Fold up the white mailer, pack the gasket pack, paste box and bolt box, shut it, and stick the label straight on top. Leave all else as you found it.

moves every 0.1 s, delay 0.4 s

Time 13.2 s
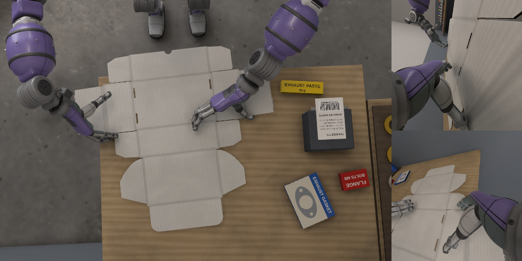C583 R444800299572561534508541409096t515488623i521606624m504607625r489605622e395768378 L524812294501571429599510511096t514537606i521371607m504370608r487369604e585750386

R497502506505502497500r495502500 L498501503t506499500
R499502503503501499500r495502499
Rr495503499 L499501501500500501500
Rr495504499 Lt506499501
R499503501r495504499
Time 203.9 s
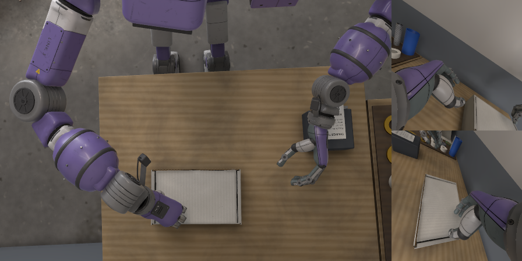C583 R485780237489599504588512455042t515518624i521575625m503576625r487576622e418740296 L564773259427542447441500581040t515480625i521425625m504426625r487425621e623739366

hold
R500500500
B499500500
B492500500
B479500500
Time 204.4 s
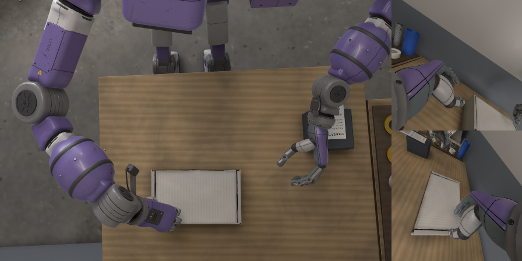C583 R483779236487599505591514461042t515518624i521575625m503576625r487576622e419739295 L564773259427542447441500581040t515480625i521425625m504426625r487425621e623739366

B465500500
B452500500
B444500500
B438500500
B438500500
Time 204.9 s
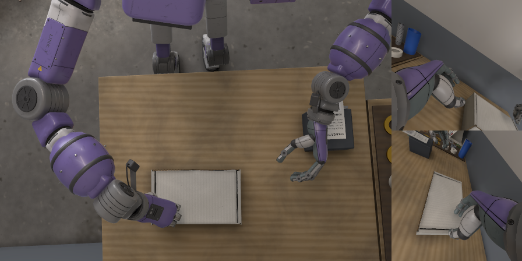C583 R482780243487599506591514461042t515518624i521575625m503576625r487576622e418739303 L564773266427542447441499581040t515480625i521425625m504426625r487425621e622739374

B442500500
B449500500
B461500500
B475500500
hold
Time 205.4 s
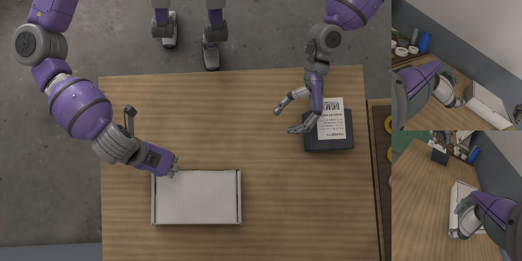C583 R480779275487599505591514461042t515518624i521575625m503576625r487576622e416739333 L562773297427542447441500581040t515480625i521425625m504426625r487425621e620739405

hold
hold
hold
hold
hold
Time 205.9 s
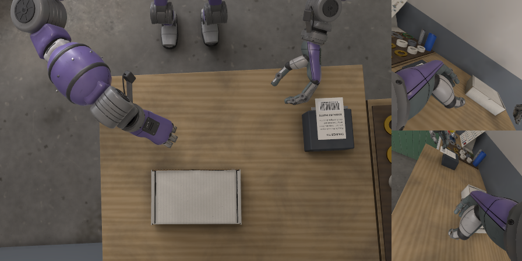C583 R480779286487599505591514461042t515518624i521575625m503576625r487576622e416739345 L561773309427542447441500581040t515480625i521425625m504426625r487425621e620739417

hold
hold
L507501503502501492500t500495500i500504500m500505500r500505500
L515503505503502484500
L519504506504502481500t500496500i500504500
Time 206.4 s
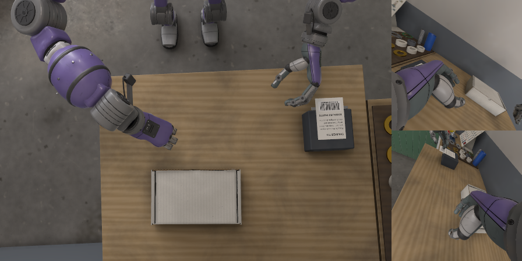C583 R480779286487599505591514461042t515518624i521575625m503576625r487576622e416739345 L561773309427542447441500581040t515480625i521425625m504426625r487425621e620739416

L518504506504502481500t500496499i500501500m500501500
L517503507504503481500t500500499i500501500
L518504507503503480500
L518505507502502480500t500501500
L517505507500502481500
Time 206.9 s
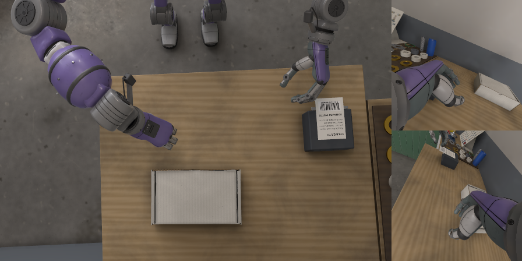C583 R480779286487599505591514461042t515518624i521575625m503576625r487576622e416739345 L568775311438561451445509583031t515475625i521430625m504430625r487430621e622728416

L516505507497502481500
L516505507494501481500
L514506507491501483500
L514505507489501485500
L513506507487502486500
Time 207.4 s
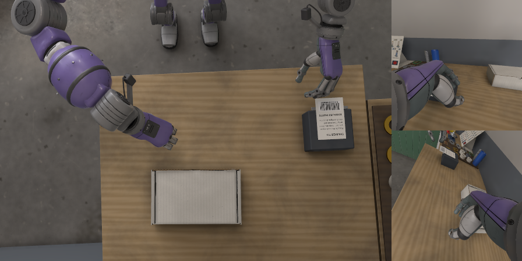C583 R480779286487599505591514461042t515518624i521575625m503576625r487576622e416739345 L578778315462580454454527585031t515475624i521430625m504430625r487430621e623719417

L512505506486502486500
L511506506486502486500
L512505506486502486500
L512506506486502486500
L512506506486501486500
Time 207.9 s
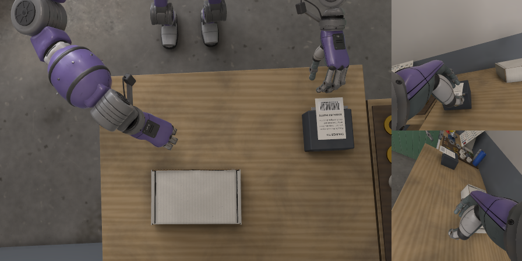C583 R480779286487599505591514461042t515518624i521575625m503576625r487576622e416739345 L586781318483577439468554578030t515475624i521430625m504430625r487430621e623717418

L512507506487501486500
L512509504487502486500
L509523498490502490500
L505533491494501494500
L503527491497500497500
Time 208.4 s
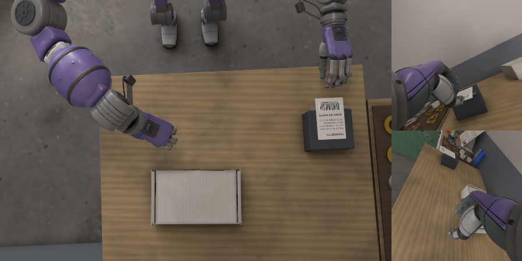C583 R480779286487599505591514461042t515518624i521575625m503576625r487576622e416739345 L593783321499562422487578562030t515475624i521430625m504430625r487430621e622724419

L501513495
hold
hold
hold
hold
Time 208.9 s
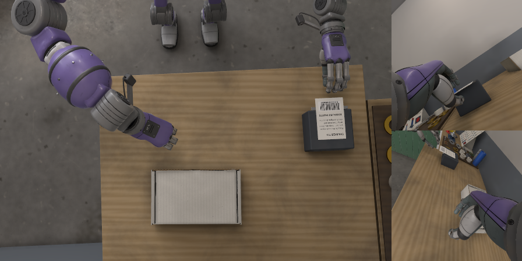C583 R480779286487599505591514461042t515518624i521575625m503576625r487576622e416739345 L596794318504553415497585553030t515475624i521430625m504430625r487430621e620739420

hold
L501500500
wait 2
L500500499
hold
L500500498
L500500490
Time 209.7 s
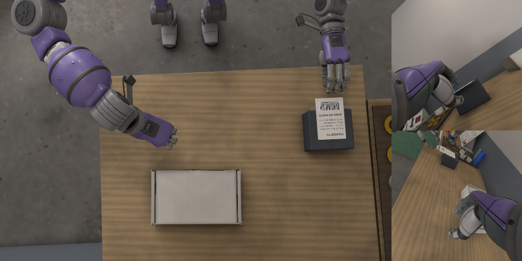C583 R480779286487599505591514461042t515518624i521575625m503576625r487576622e416739345 L596794318504553415497585553030t515475624i521430625m504430625r487430621e620739420

L501500480
L501500475
L501500476
L501499485
hold
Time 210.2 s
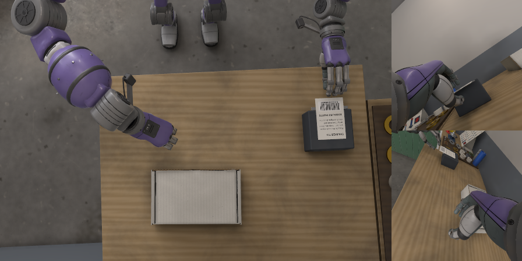C583 R480779286487599505591514461042t515518624i521575625m503576625r487576622e416739345 L596794315504553415497585553030t515475624i521430625m504430625r487430621e619741419

L500500500
Lt500499500i500502500m500503500r500503500
Lt500496500i500504500m500505500r500505500
Lm500505500
Li500504500m500505500r500505500
Lt500497500i500504500m500505500r500505500
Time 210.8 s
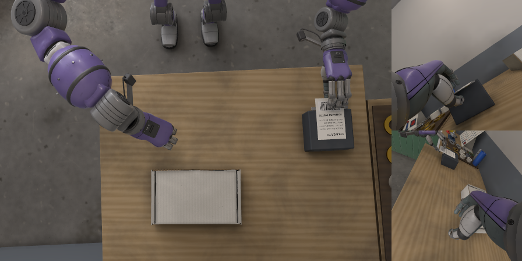C583 R480779286487599505591514461042t515518624i521575625m503576625r487576622e416739345 L597794307504553415497585553030t515475624i521430625m504430625r487430621e617746416

Lt500497500i500504500m500505500r500505500
Lt500497500i500504500m500505500r500505500
Lt500497500i500504500m500505500r500505500
Lt500497500i500504500m500505500r500505500
Lt500497500i500504500m500505500r500505500
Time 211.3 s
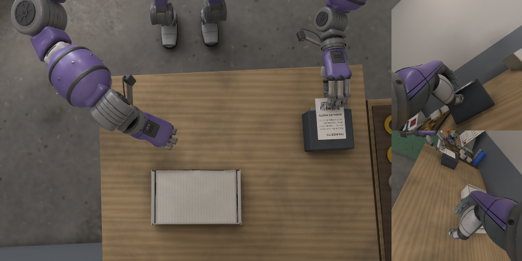C583 R480779286487599505591514461042t515518624i521575625m503576625r487576622e416739345 L597794307504553415497585553019t515471624i521436625m504438625r487438622e617746416

Lt500496500i500504500m500506499r500505500
Lt500496500i500504500m500500499r500504500
Lt500496500i500505500
Lt500496500i500505500r500501500
Lt500496500i500500499
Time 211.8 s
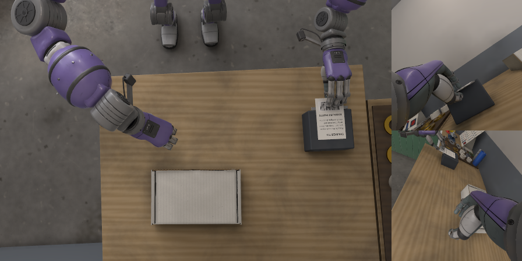C583 R480779286487599505591514461042t515518624i521575625m503576625r487576622e416739345 L597794307504553415497585553009t515466624i521442625m504444626r487446622e617746416

Lt500495500i500500499
Lt501485494i499510496m500504498r501503499
Lt503471486i498520492m500508496r501506497
Lt506461476i498527487m501512494r501509496
Lt505464479
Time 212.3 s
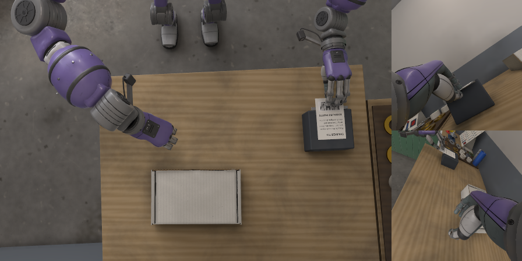C583 R480779286487599505591514461042t515518624i521575625m503576625r487576622e416739345 L597794307504553415497585553004t515464625i521445626m504444625r487447622e617746416

L499504500501500500500
Lt505466480r502508496
hold
L500503501
L500498506
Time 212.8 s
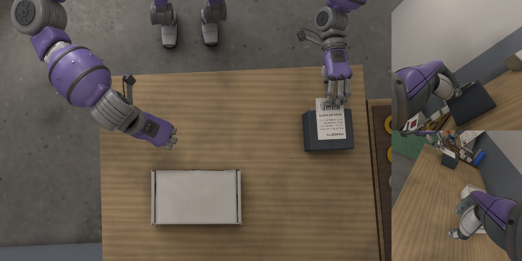C583 R480779286487599505591514461042t515518624i521575625m503576625r487576622e416739345 L597793307504552415497585552000t516458623i521447625m505446624r487448622e617746416

L499490512
L499479520
L499470522
L499465517t505470482i498526486m500511494r500500501
L499462512
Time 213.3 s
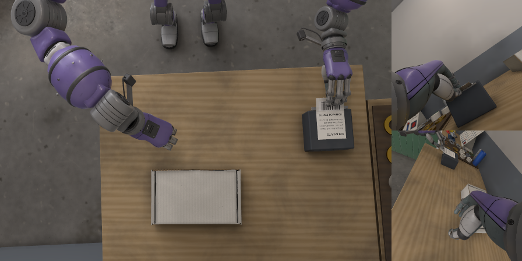C583 R480780285487599506591514461042t515518624i521575625m503576625r487576622e416739345 L597791309504553415497585553000t515457623i521448625m505447624r487450621e618743417

L499461509
L500464508r500501500
L500478504
L500491501
hold
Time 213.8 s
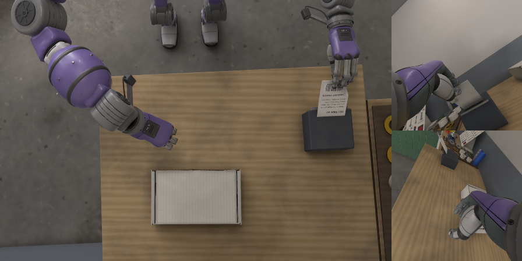C583 R480779286487599505591514461042t515518624i521575625m503576625r487576622e416739345 L596773317505553416497585553000t515456622i521447625m505446624r488454620e623719418

hold
B501500500
B509500500
B523500500
B538500499
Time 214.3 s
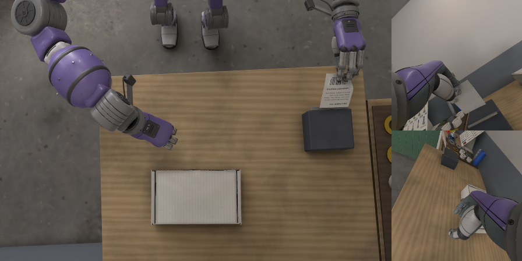C583 R480779286487599505591514461042t515518624i521575625m503576625r487576622e416739345 L596767319505553416497585553000t515456622i521447625m505446624r488455619e623712418

B550500499
B557500499
B558500499
B555500499
Lt506471483m500512494r500501500 B546500499
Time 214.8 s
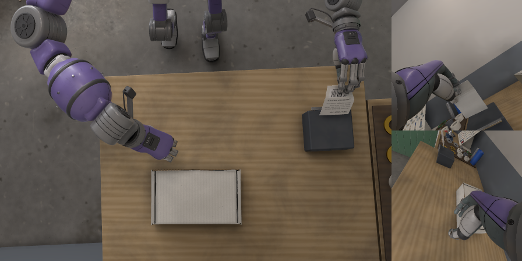C583 R480779272487599505591514461042t515518624i521575625m503576625r487576622e416739331 L597767304504553415497585553000t515456622i521447625m505446624r488455619e623712403

B533500500
B516500500
Li498526485r500498501
hold
hold
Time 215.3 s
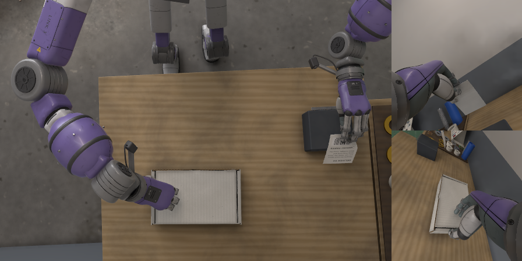C583 R482780245487599506591514461042t515518624i521575625m503576625r487576622e418739305 L598767277504554416497584554000t515456622i521447625m503446624r488456619e625712377

hold
Lr500501499
hold
hold
R502500483t500503500i500497500m501497500r500497500 L480500493
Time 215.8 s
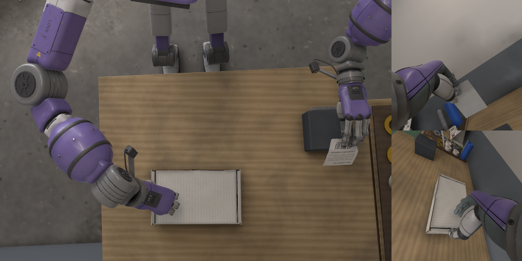C583 R482779245487599505591514461042t515518624i521575625m503576625r487576622e418739305 L598767277504553415497585553000t515456622i521448625m503447624r488454620e625712377

R504500468t501508500i499496500m501498500 L461500485
R504500474t500502500i500499500r500498500 L451500481
R502499490t501506500i500497500m500498500r500499500 L451500481500501500500
Rt500498500i500500501m500499500 L451499483
L451499483t505471484i498527485m502512493r500501500
